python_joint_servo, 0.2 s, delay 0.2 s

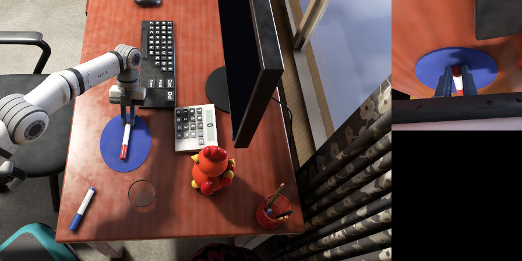R joints -6 75 38 -18 97 -30, 708 4 760, -44 -36 -82, 63 -78 0, 15. Torso joints 415. Camera 422 -492 1752, 38 27 -89, 67 -74 6
arm.servo_j([-0.112, 1.308, 0.662, -0.313, 1.695, -0.528])
arm.gripper.move(0.015)
torso.move(0.415)

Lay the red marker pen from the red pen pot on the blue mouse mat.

arm.servo_j([-0.112, 1.308, 0.665, -0.312, 1.693, -0.528])
arm.gripper.move(0.036)
